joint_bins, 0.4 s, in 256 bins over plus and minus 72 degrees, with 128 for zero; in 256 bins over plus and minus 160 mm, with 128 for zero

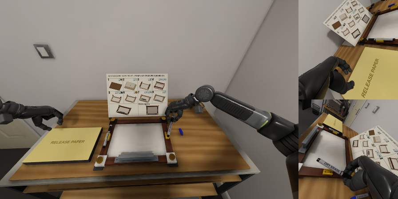R joints 81 58 -70 100 99 -62 -21, 501 -200 115, -2 5 -100, 50 87 4, 10, tips 15 34 124, 24 59 126, 7 60 125, -10 43 56, -22 41 51. L joints 107 74 -100 88 110 -58 -28, 520 404 135, 0 0 -100, -79 61 0, 26, tips 15 -26 124, 23 -67 125, 6 -68 125, -10 -40 66, -21 -39 59. Torso joints 230. Base. Head -8 30. Camera 133 -12 533, 80 -12 -58, -14 -99 1

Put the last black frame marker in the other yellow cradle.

126 117 131 115 141 115 97 0 128 128 128 128 128 128 128 128 128 128 128 128 128 128 128 128 128 128 128 128 128 128 71 128 128 128 128 128 128 128 128 128 128 128 128 128 128 128 128 128 128 128 128 128
